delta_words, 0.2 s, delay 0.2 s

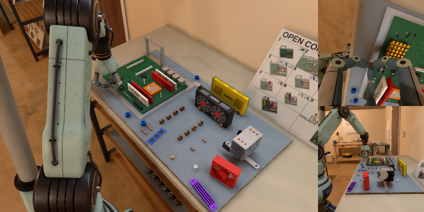R -226 683 793, 0 100 0, 91 0 42, 14, tips 0 -16 132, 13 7 132, -13 8 132. Base. Camera 726, -3 71 70, 100 4 0

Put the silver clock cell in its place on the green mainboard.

R right 43 up 4 away 9 cw 16 close 14t500502498i496498498m505497497 B500500500
